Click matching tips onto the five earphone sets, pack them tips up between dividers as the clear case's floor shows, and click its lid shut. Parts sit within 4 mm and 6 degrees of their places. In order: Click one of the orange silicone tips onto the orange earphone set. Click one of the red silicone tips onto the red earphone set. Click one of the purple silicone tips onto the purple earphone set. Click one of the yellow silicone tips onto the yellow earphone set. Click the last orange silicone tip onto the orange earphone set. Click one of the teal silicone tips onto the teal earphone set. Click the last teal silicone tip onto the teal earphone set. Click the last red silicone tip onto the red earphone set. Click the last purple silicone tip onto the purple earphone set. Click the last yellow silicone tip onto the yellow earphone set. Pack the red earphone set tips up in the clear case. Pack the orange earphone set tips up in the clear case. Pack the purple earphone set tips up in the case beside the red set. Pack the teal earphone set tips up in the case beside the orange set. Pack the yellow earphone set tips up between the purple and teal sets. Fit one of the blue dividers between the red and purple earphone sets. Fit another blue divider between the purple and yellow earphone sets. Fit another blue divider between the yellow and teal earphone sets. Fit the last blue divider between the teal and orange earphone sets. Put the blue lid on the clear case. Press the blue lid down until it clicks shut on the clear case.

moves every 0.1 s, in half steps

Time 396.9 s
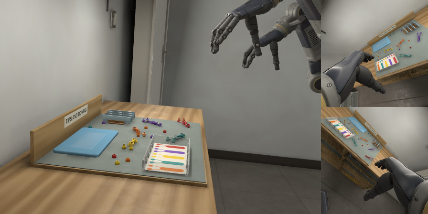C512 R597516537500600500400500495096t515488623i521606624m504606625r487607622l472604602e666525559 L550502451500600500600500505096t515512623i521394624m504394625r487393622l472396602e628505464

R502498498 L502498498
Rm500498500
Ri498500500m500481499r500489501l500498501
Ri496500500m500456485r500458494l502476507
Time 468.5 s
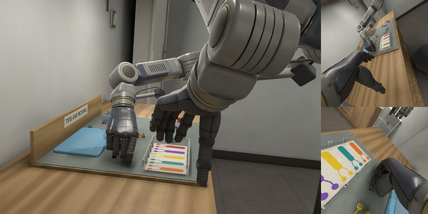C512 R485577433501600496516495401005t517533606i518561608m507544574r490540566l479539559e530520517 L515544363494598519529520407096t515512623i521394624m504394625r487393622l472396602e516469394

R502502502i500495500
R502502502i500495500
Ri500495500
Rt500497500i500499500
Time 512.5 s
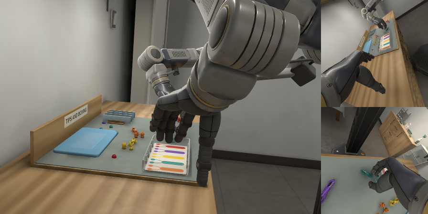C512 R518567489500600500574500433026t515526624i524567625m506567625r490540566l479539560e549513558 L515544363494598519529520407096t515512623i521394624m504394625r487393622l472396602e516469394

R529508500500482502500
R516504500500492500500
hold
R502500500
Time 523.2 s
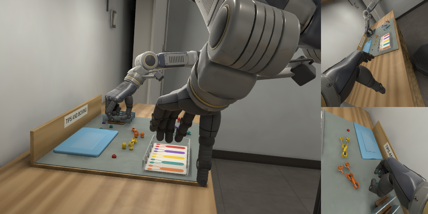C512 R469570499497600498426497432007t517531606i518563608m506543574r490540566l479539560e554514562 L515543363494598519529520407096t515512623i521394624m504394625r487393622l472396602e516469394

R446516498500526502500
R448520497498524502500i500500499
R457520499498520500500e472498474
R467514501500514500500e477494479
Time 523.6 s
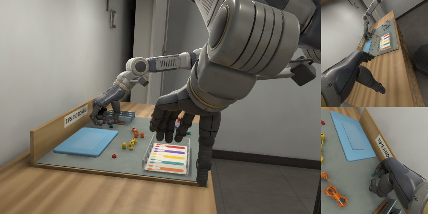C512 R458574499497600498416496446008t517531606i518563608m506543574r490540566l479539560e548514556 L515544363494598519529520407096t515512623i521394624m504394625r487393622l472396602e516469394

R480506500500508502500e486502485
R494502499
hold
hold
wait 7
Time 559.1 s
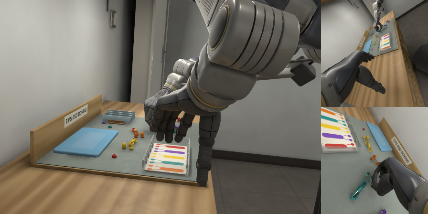C512 R502574501498600498417497444000t517540605i519551606m506544567r491541560l479540554e576508575 L515544363494598519529520407096t515512623i521394624m504394625r487393622l472396602e516469394

R502490502t500490501i498512501
Rm500500505r499501503l500500502
R502496500r500500502l500500502
Rt501499500m500500502r500500502
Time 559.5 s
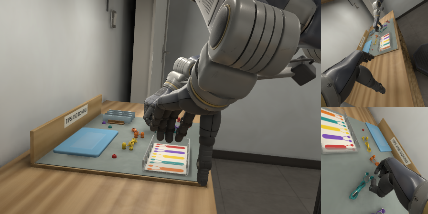C512 R502572501498600498417497444007t517531606i518563607m506544573r490540565l479540558e576508575 L515543363494598519529520407096t515512623i521394624m504394625r487393622l472396602e516469394

Rl500499501
R498498500
R482494502
R461488507e470486492
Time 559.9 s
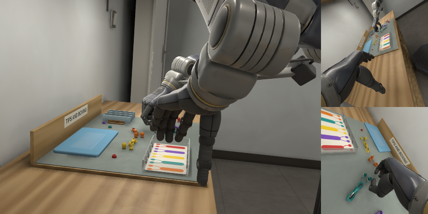C512 R499572502498600498418497444007t518531606i518563607m506544574r490540566l478539559e575507575 L515543363494598519529520407096t515512623i521394624m504394625r487393622l472396602e516469394

R429488512500502500500e451486484
R401488516498504502500e439492475
R389496519498504502500e433502466
R391506518500504502500e436514461
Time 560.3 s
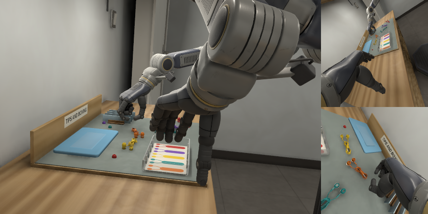C512 R477570505497600498416496446007t518531606i518563607m506544574r490540566l478539559e563505570 L515543363494598519529520407096t515512623i521394624m504394625r487393622l472396602e516469394

R409518516500504502500e446524461
R431524513e457524465
R453520509500502502500
R470512505
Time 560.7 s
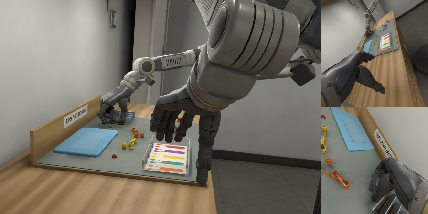C512 R463575507497600498415496447007t518531606i518563607m506544574r490540566l478539559e553510562 L515543363494598519529520407096t515512623i521394624m504394625r487393622l472396602e516469394

R488506503
R498502502
hold
hold
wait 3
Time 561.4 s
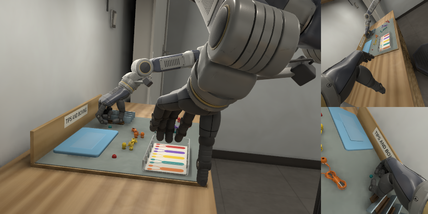C512 R462575508496600498415496447007t518531606i518563607m506544574r490540566l478539559e552511561 L515543363494598519529520407096t515512623i521394624m504394625r487393622l472396602e516469394

R505500493
R505504487
R504508489
R503510497
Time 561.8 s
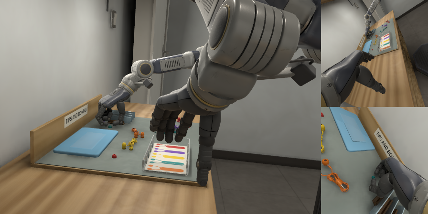C512 R462577506496600498415496447007t518531606i518563607m506544574r490540566l478539559e552511560 L515543363494598519529520407096t515512623i521394624m504394625r487393622l472396602e516469394

R502506502
hold
hold
hold
R502502500t500505500i501495500
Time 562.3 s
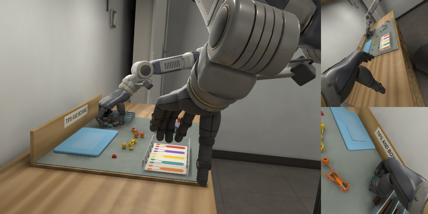C512 R462577506496600498415496447007t518531606i518563607m506544574r490540566l478539559e552512560 L515543363494598519529520407096t515512623i521394624m504394625r487393622l472396602e516469394

R502504500
hold
Ri500495500
hold
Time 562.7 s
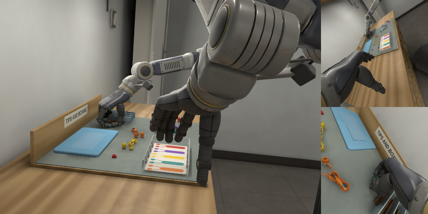C512 R462578506496600498415496447001t518535606i518558608m506544574r490540566l478539559e552512560 L515543363494598519529520407096t515512623i521394624m504394625r487393622l472396602e516469394

Rt500498500i500499500
Rt500499499i500500499m500500498r500500498l501500499
Rt500501499i500498499m500500497l501500498
Rr500500497
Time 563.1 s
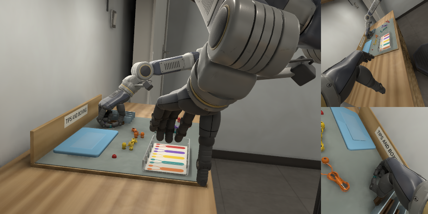C512 R462578506496600498415496447001t518534606i519557608m506544572r490540564l479539558e552512560 L515543363494598519529520407096t515512623i521394624m504394625r487393622l472396602e516469394

Rm500500498r500501498l500501498
hold
R502492500
R502484500
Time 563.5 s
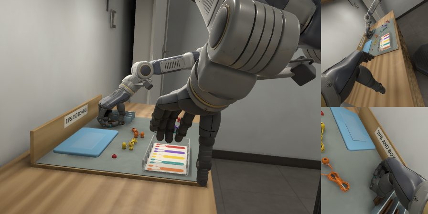C512 R462577506496600498415496447001t518534606i519556608m506544571r490541563l479540556e552512560 L515543363494598519529520407096t515512623i521394624m504394625r487393622l472396602e516469394

R502482500
R502484500
R502490500
hold
